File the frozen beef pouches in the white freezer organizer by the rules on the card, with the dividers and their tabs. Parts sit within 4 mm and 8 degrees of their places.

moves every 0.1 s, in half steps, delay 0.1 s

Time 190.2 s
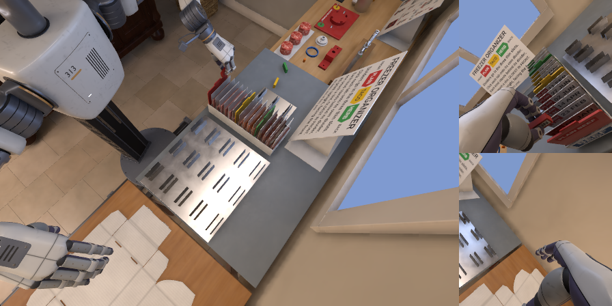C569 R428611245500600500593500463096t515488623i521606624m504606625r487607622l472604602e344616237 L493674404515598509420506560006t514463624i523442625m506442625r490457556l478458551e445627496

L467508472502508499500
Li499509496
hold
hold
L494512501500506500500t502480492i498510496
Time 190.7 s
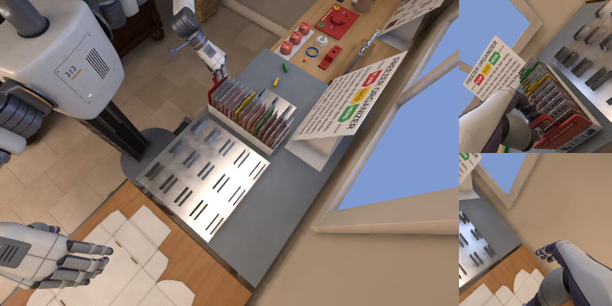C569 R428611245500600500593500463096t515488623i521606624m504606625r487607622l472604602e344616237 L487676399516598510423506564006t514463624i523442625m506442625r490457556l478458551e449628493

L487522500500512500500t502479491m500511494
L488526502t502478491i498511496
L495520503
L503514505
L507510510498502501500
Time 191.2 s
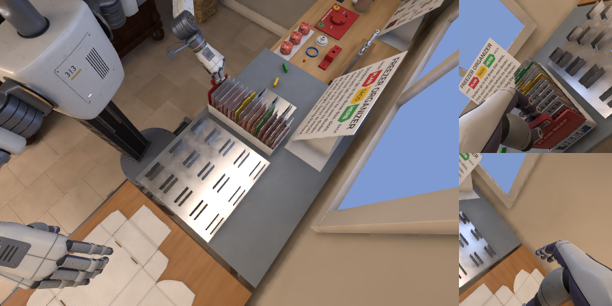C569 R428611245500600500593500463096t515488623i521606624m504606625r487607622l472604602e344616237 L486680399517598509427506568006t515463623i523442625m507442625r490457556l478458551e447629494

L507508510496502505500
L505508506490500507500
L502508504482500514500
L502508504478500518500
L503504501482500514500
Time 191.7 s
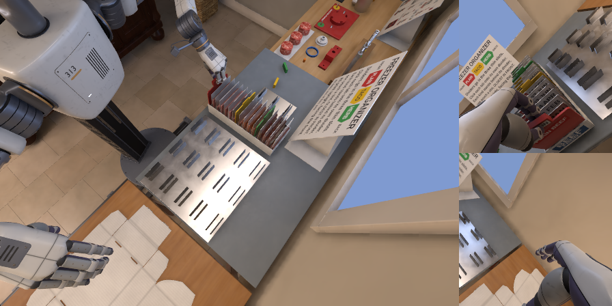C569 R428611245500600500593500463096t515488623i521606624m504606625r487607622l472604602e344616237 L487682401510599501427507568006t515463624i523442625m507442625r490457556l478458551e443628497

L500502500
Lt503479491m498511495
hold
hold
hold
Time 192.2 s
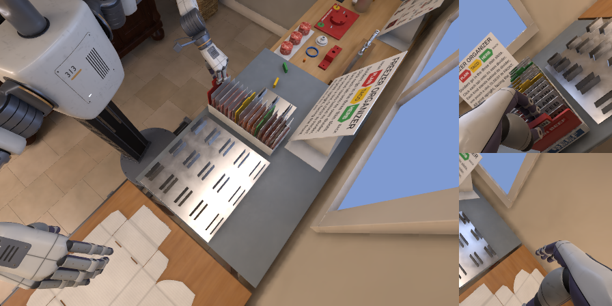C569 R428611245500600500593500463096t515488623i521606624m504606625r487607622l472604602e344616237 L487682400506600495426507567006t515463623i523442625m506442625r490457556l478458551e441628498

L500502500t504473487i498514494m500514493
L502506499t506462478i497520491m499520489r500499500
L502514499t506461477i496521490m499521488
L499520498t506460476m497522487
L497524499m498521488
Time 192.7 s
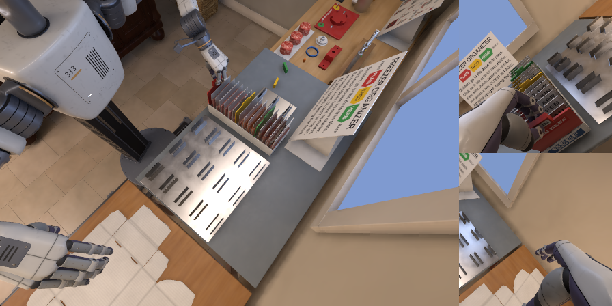C569 R428611245500600500593500463096t515488623i521606624m504606625r487607622l472604602e344616237 L487683401506600495426508567005t516463623i530444624m506443625r490457556l478458551e441628498

L496528497
L496528497i490518491
hold
L496514497500502504500
L496502497
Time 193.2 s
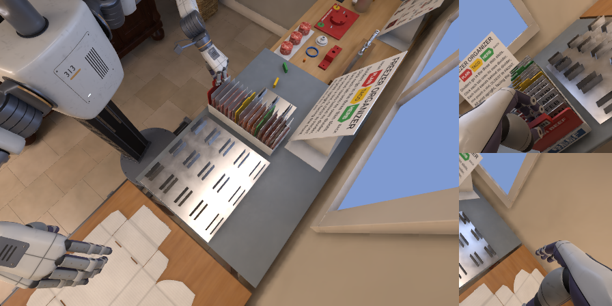C569 R427611245500600500593500463096t515488623i521606624m504606625r487607622l472604602e344616237 L487684401507600495426509566005t515464623i530445624m506444624r490457556l478458551e441628498

L496490497
L495482496
L496480497
hold
hold
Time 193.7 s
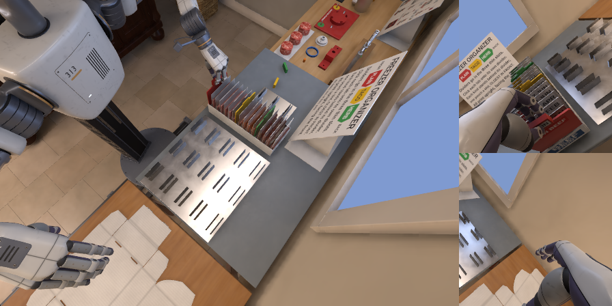C569 R428611245500600500593500463096t515488623i521606624m504606625r487607622l472604602e344616237 L487682400505600495426507567005t515464624i530444624m506444624r490457556l478458551e441628498

hold
hold
hold
L502508499499498498500
L502516499496494497500
L502518499
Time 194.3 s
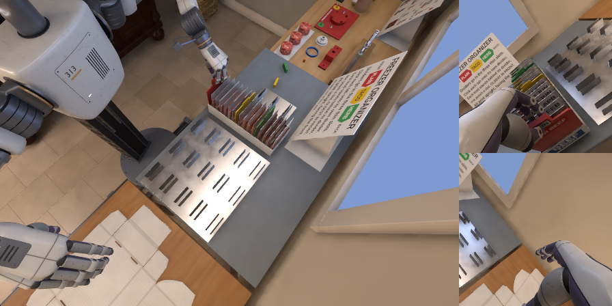C569 R428611245500600500593500463096t515488623i521606624m504606625r487607622l472604602e344616237 L487682400506600495426508567005t515464623i530444624m506444624r490457556l478458551e441628498

L500512500t504467484i492514494m499516492
Lt501488496i497504498m500506497
L499504498500500500500t500501500i501499500m499499500
Lt500503500i502497500m499498500
Lt500505500i502496500m499496500
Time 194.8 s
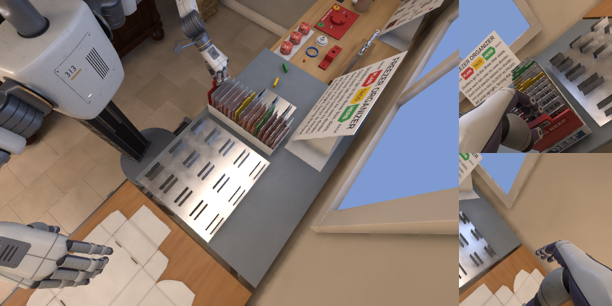C569 R428611245500600500593500463096t515488623i521606624m504606625r487607622l472604602e344616237 L487684400507600494424509565007t515465624i529443624m507442625r490457556l478458551e441628498

L500502500t501510500i500489500m499489500r500502504l500502504
Li497491500m499491500r500501503l500501503
Lt500504501i495495501r500502506l501502505
Lr500501504l501500503
Li497500500r500500504l500500503
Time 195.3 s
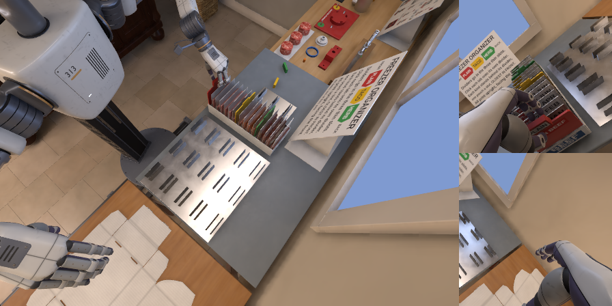C569 R428611245500600500593500463096t515488623i521606624m504606625r487607622l472604602e344616237 L487684400507600494424509565028t515475624i527432625m506432625r490458560l478460554e441628498

Li498500500r500500502l500500502
Lr500500502
Lr500500502l500500501
Lr500500502l500500501
L500488500r500501501
L500468500
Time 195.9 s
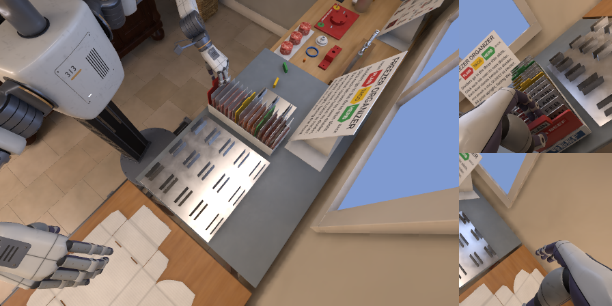C569 R428611245500600500593500463096t515488623i521606624m504606625r487607622l472604602e344616237 L487684400507600494424509565028t515475625i524432625m506432625r490459566l478460559e441628498

L517450507500498500500l501501501
L549444520500496500500
L583454534501494502500
L605476542502492504500
L616494546502490504500
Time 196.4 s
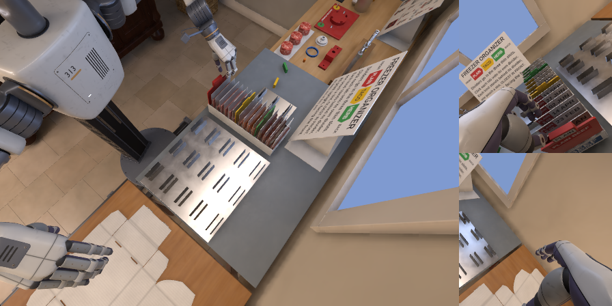C569 R428611245500600500593500463096t515488623i521606624m504606625r487607622l472604602e344616237 L497673404506600494422509562028t515475625i524432625m506432625r490460566l479461560e440627498

L620502548502490504500
L617510547503490501500e534502478
L614520546503490501500e536502474
L612538546503490501500
L603558541502490504500
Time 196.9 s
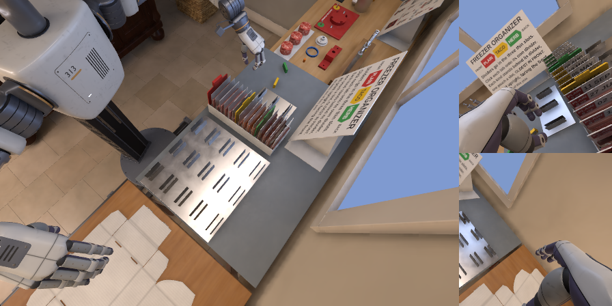C569 R428611245500600500593500463096t515488623i521606624m504606625r487607622l472604602e344616237 L525676416504600496417505556028t515475625i524432625m506432625r490460566l479461560e447627494

L594578537504490503500
L583592534503490501500
L577600532503490501500
L574602529503490501500
L573600527503490501500e542534447
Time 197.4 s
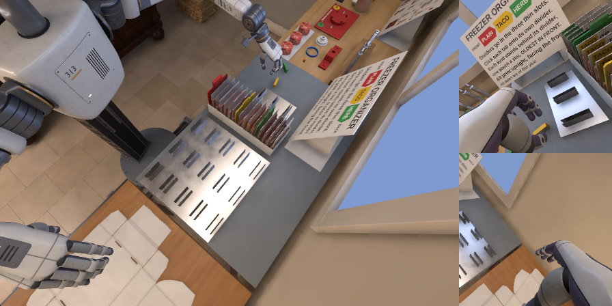C569 R428611245500600500593500463096t515488623i521606624m504606625r487607622l472604602e344616237 L546695425501600498413502549028t515475625i524432625m506432625r490460566l479461560e457633485

L568596528503490501500
L558580524503492501500
L541558517
L524534508500496500500
hold
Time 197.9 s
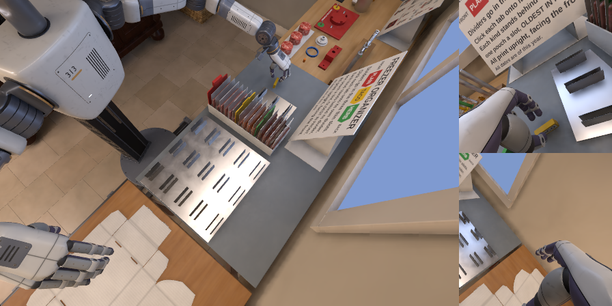C569 R428611245500600500593500463096t515488623i521606624m504606625r487607622l472604602e344616237 L560713430500600500410500544028t515475625i524432625m506432625r490460566l479461560e466641473

hold
L498500501
hold
L500504500
L500520500500498500500
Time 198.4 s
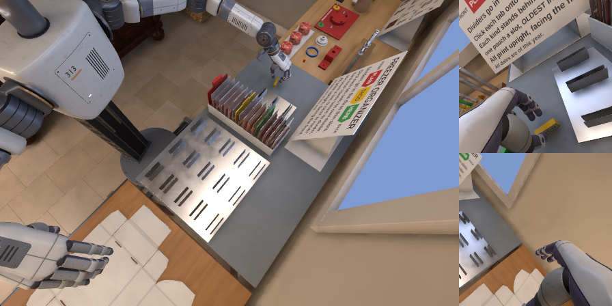C569 R428611245500600500593500463096t515488623i521606624m504606625r487607622l472604602e344616237 L560714430500600500410500543028t515475625i524432625m506432625r490460566l479461560e466643471

L500536500502496499500
L498544501502494499500
L500538500
L501522502
L500508500
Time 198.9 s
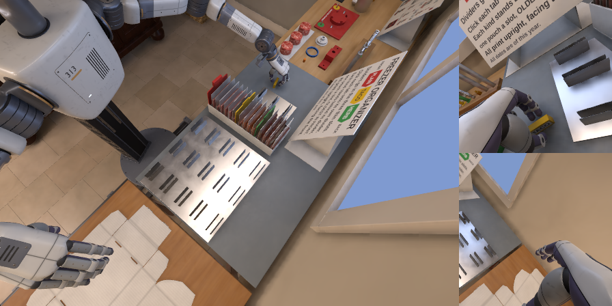C569 R428611245500600500593500463096t515488623i521606624m504606625r487607622l472604602e344616237 L560722430500600500409500541028t515475625i524432625m506432625r490460566l479461560e467646469

L500500500
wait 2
Lt500494499i500511500m501511500
hold
Lt500495500i499506500m500505500
Lt500497500i499503500m500503500
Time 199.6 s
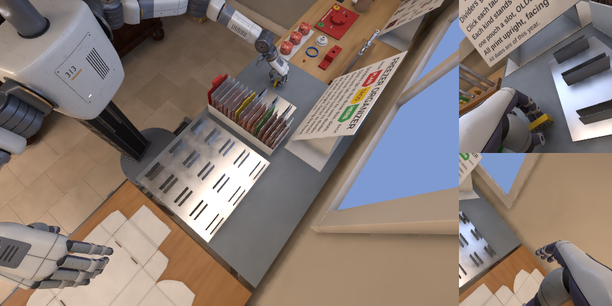C569 R428611245500600500593500463096t515488623i521606624m504606625r487607622l472604602e344616237 L560723430500600500409500541015t515470624i524440626m507440625r490460566l479461560e467646469

Lt500497500
Lt500496500
Lt500495500
Lt501487496i499508497m499506497r500500499l500500499
Lt503475489i498514494m499513493r500500497l500500497
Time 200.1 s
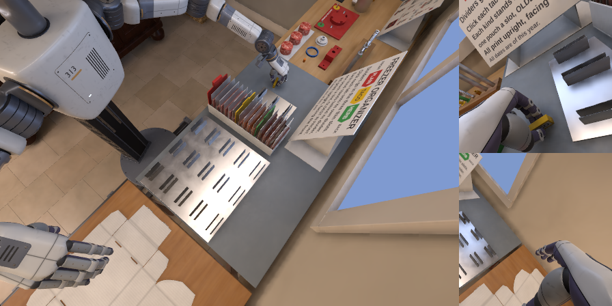C569 R428611245500600500593500463096t515488623i521606624m504606625r487607622l472604602e344616237 L560723430500600500409500541009t515467625i523442626m507442625r490460566l479461560e467646469

Li497514494m499513493l501500497
Lt502480492i497512496m499511495r500500497
L500498500r500500497l501499497
L500488500m499510495
L500470500t502482493i499510495m499509496r500500497l500500498
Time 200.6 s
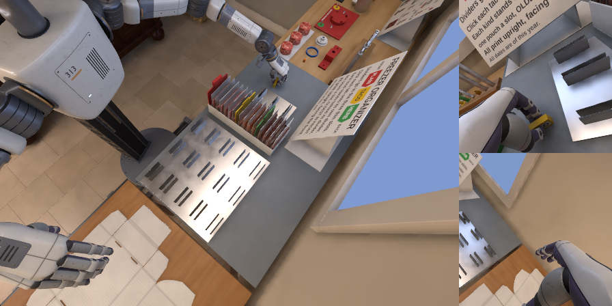C569 R428611245500600500593500463096t515488623i521606624m504606625r487607622l472604602e344616237 L560723430500600500409500541006t515465624i523444626m507444625r490460562l479461556e467646469

L498442496501504497500t502485495i499508497m499507497r500500497l500500498
L493414490503506496500t502487495i499507497m499506497l500500498e491456530
L482398478503508496500t502487496r500499498l500499498e490448532
L469398462504508495500
L456408446504510495500t502483494i498509496m500508496l500499499
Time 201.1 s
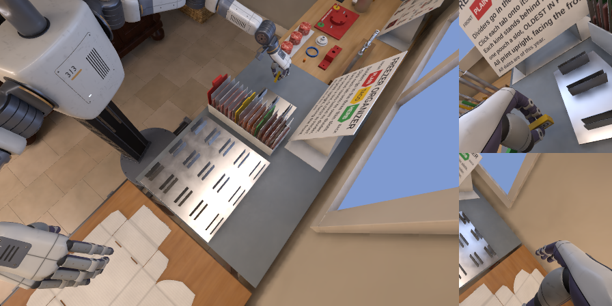C569 R428611245500600500593500463096t515488623i521606624m504606625r487607622l472604602e344616237 L559708429502600502410501543007t515466624i523444625m506444625r491460558l479460552e465639474

L447418433504510495500t502481493i498510496r499499499l500499499
L444426428503510496500t502480493i498511496m499509496
L441430425503510496500t503478492m499510496r499499499
L440432423504510495500i498512496r500498499
L440432423504510495500t502480493i498511496
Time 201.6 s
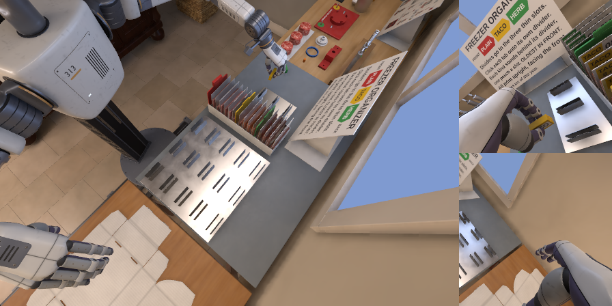C569 R428611245500600500593500463096t515488623i521606624m504606625r487607622l472604602e344616237 L547688414507600504414504551006t515465624i523444625m506444625r490459556l478459551e462632479

L438438420504510495500t502483494i499510496m499509496e511476490
L436450416504510495500t502486495i499508497m499507497
L431464410504510495500t501488496i499507497m500505497
L429480406504510495500t501490497i499505498m500505498
L431496412504510495500t501491497
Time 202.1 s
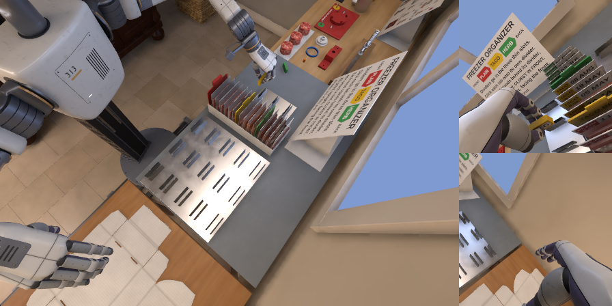C569 R428611245500600500593500463096t515488623i521606624m504606625r487607622l472604602e344616237 L532675394512599508418506557007t515466624i524445625m506444625r490457556l478459551e465628477

L434508417503510496500t501489497i498506498
L446510431504508498500t502488496m499506497
L461508451502506499500t502486496i498507498
L478506471
Li499508497m500506497
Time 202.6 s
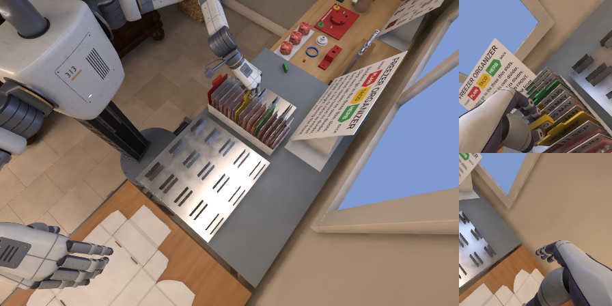C569 R428611245500600500593500463096t515488623i521606624m504606625r487607622l472604602e344616237 L519675376516598510423506563007t515466624i523444626m506444625r490457556l478459551e470629468

hold
Lt501488496i499507497
Lt501489497i499506498m499505498
L498502501t501490497i499505498m499504498
L496510500502498499500e501498497
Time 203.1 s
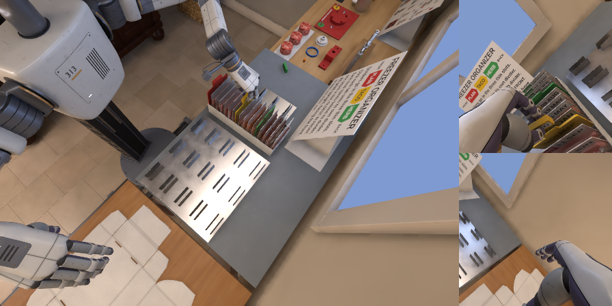C569 R428611245500600500593500463096t515488623i521606624m504606625r487607622l472604602e344616237 L518676375516598509423506563007t515466624i524445625m506444625r490457556l478459551e471629467

Re500500500 L492520502503496501500m500504498e501500497
L494524501t501489497m500505498e503500496
Re503504501 L496520502t501488496i499506498e499506498
L505512504
L507506510
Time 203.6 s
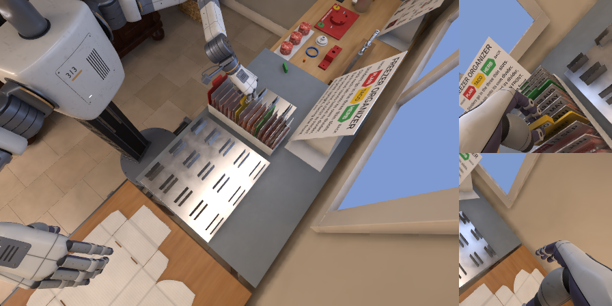C569 R428611245500600500593500463096t515488623i521606624m504606625r487607622l472604602e345617237 L516680375515598511422505562007t515466624i524444625m506444625r490457556l478459551e471630467

L508508511495500503500m500506497
L505508506490500507500i498507497
L504510503483500515500
L503510501478500518500
L501506502481500515500t502485495i499507497m499507497
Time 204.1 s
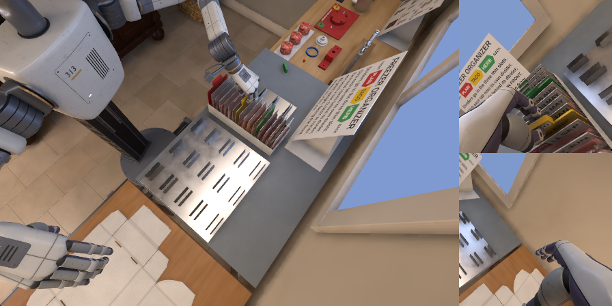C569 R428611245500600500593500463096t515488623i521606624m504606625r487607622l472604602e344616237 L518682377510599505422505562007t515466624i523445625m507444625r490457556l478459551e470631469

Lt502483494i498508497
Lm499508496
Lt502483494i498509497
Lt502483494
L500500500t502482494i499510496
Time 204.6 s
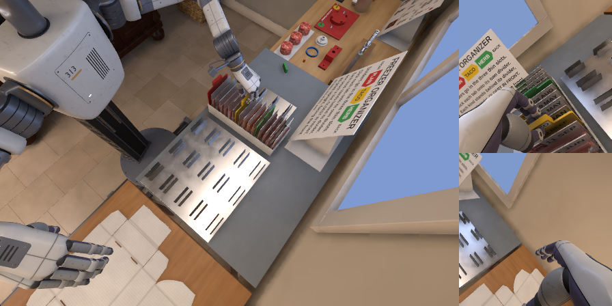C569 R428611245500600500593500463096t515488623i521606624m504606625r487607622l472604602e344616237 L517682376504600497421505561007t515466624i523444625m506444625r490457556l478459551e468632472

hold
L500500500t504474489i497514494m499512494r500500501l500500501
L500504500t506461479i495520490m499519489
L502510499t507458476i495522489m499521488
L502516499t507458475i495523488r500500499
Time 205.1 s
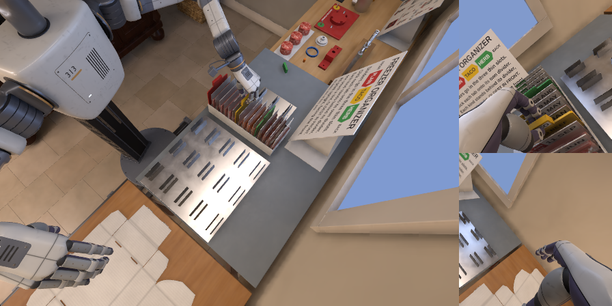C569 R428611245500600500593500463096t515488623i521606624m504606625r487607622l472604602e344616237 L517682377504600497421505562005t515465624i524445625m505444625r490457557l478459551e468632472

L500520500l500500499
L498526501m499521487
L499528503
L501528502
L501524502
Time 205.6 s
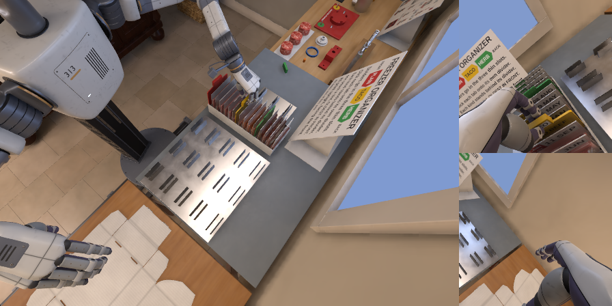C569 R427611245500600500593500463096t515488623i521606624m504606625r487607622l472604602e344616237 L518684376505600496421507562005t515464623i523445625m507444625r490457556l478459551e468633472

L498512501
L498500501
L498488501
L500482500
L500482500
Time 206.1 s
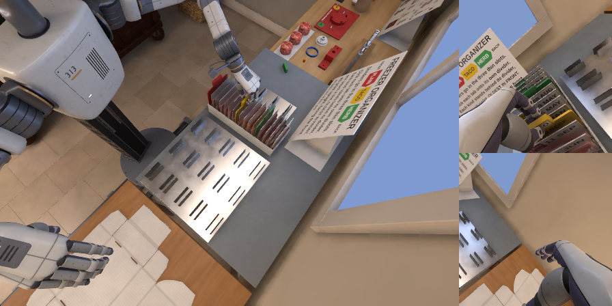C569 R428611245500600500593500463096t515488623i521606624m504606625r487607622l472604602e344616237 L518683377504600497421505561005t515464623i523445625m507445625r490457556l478459551e468633472

hold
hold
hold
hold
hold
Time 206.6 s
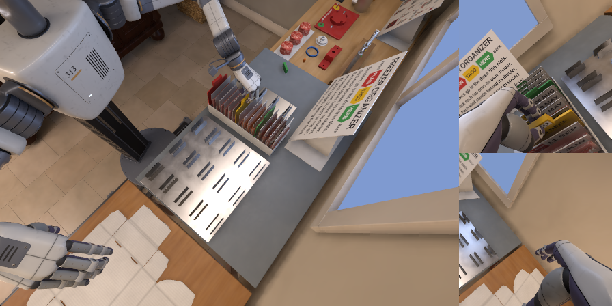C569 R428611245500600500593500463096t515488623i521606624m504606625r487607622l472604602e344616237 L518681377504600497421505562005t515464623i523445625m507445625r490457556l478459551e468632472

hold
L498508501498506501500
L498516501496510500500
L500518500496510500500
L501510502t504467484i497518492m498516491
L500504500t501488496i499506498m499505498
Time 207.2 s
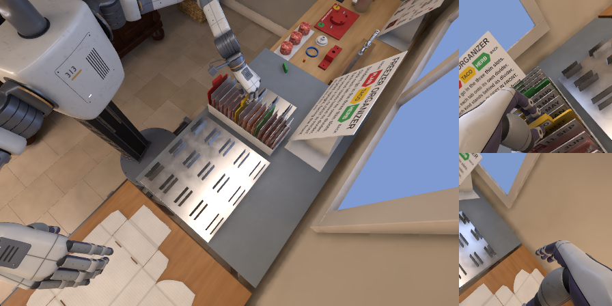C569 R428611245500600500593500463096t515488623i521606624m504606625r487607622l472604602e344616237 L517683376504600495424506565005t516464623i523445625m507445624r490457556l478459551e467633473

Lt500501500i500499500m501499500
Lt500503500i499497500m502497500
Lt500504500i500496500m501495500
Lt500510500i500489499m500488500r500500503l501501504
Lt500508500m500490500r500501504l500501503
